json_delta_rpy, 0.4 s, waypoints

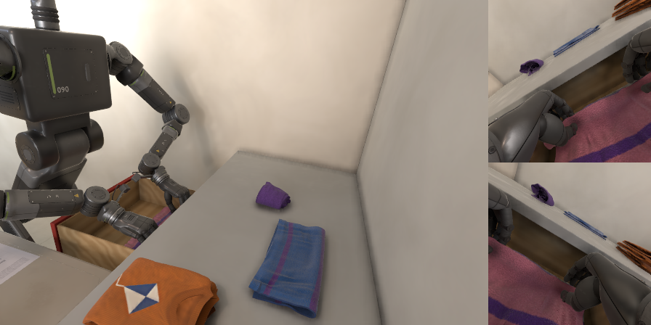R 404 -62 706, 35 19 -92, 93 8 37, 16, tips 14 30 125, 21 61 125, 4 62 126, -13 61 122, -28 63 109. L 380 104 709, 28 -14 -95, -96 -8 -27, 8, tips 16 -39 123, 21 -61 125, 4 -61 125, -12 -59 122, -27 -61 109. Base. Camera 875 -593 1304, -32 86 -40, 92 38 9

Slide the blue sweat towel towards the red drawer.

{"right": {"position": {"x": -1.2, "y": 0.1, "z": 2.0}, "rotation": {"roll": 0.0, "pitch": -0.3, "yaw": 0.0}, "grip": 0.27, "thumb": {"thumb_x": 1.0, "thumb_y": -4.0, "thumb_z": 0.0}, "index": {"index_x": 0.0, "index_y": 6.0, "index_z": 0.0}, "middle": {"middle_x": 0.0, "middle_y": 6.0, "middle_z": 0.0}, "ring": {"ring_x": 0.0, "ring_y": 6.0, "ring_z": 0.0}, "little": {"little_x": 0.0, "little_y": 7.0, "little_z": 0.0}}, "left": {"position": {"x": -1.5, "y": 0.0, "z": 2.3}, "grip": 0.31, "thumb": {"thumb_x": -1.9, "thumb_y": 14.6, "thumb_z": 1.2}, "index": {"index_x": 0.0, "index_y": -8.0, "index_z": 0.0}, "middle": {"middle_x": 0.0, "middle_y": -7.0, "middle_z": 0.0}, "ring": {"ring_x": 0.0, "ring_y": -10.5, "ring_z": 0.0}, "little": {"little_x": 0.0, "little_y": -9.0, "little_z": 0.0}}, "base": {"forward": -0.1, "left": 0.0, "turn_left": 0.0}}
